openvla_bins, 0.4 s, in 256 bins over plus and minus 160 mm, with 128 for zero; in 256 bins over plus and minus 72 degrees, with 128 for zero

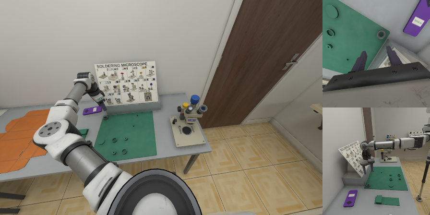R -409 -4 749, 0 69 73, -75 -48 45, 56. Base. Camera 677, 0 -70 -72

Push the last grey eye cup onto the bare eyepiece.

108 155 164 127 114 113 131 128 128 128
